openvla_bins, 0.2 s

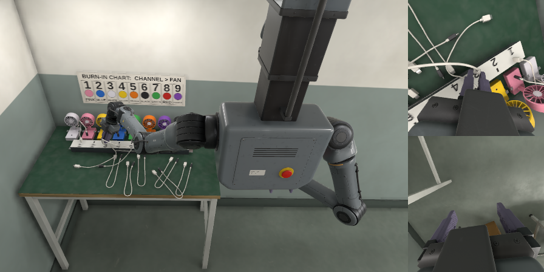R 393 274 1459, -7 77 63, 100 1 9, 94. L -538 20 1558, -43 77 47, -75 -59 29, 15. Base. Camera 1133, 7 -77 -63

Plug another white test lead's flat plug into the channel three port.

128 128 128 128 128 128 255 123 128 130 117 146 146 0 128 128 128
